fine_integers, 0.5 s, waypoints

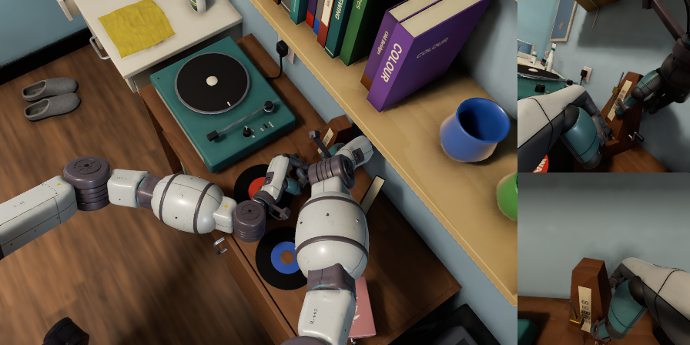R 1036 -226 112, 25 43 -87, 87 -49 1, 47, tips 21 12 153, 21 104 155, 9 55 82. L 954 -187 62, 74 -41 -53, -61 -74 -28, 0, tips 29 -54 100, 26 -59 153, 9 -54 93. Camera 457 -403 1188, 32 26 -91, 64 -77 1
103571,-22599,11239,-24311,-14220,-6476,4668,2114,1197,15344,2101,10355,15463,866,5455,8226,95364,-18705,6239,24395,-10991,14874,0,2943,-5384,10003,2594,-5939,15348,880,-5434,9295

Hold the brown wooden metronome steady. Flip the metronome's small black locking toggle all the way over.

103378,-23353,12252,-24305,-14215,-6460,5577,2143,470,15334,2146,11164,15459,865,5463,8569,91194,-16317,7665,24296,-11078,14745,0,2964,-5533,9949,2588,-6024,15348,883,-5433,9284
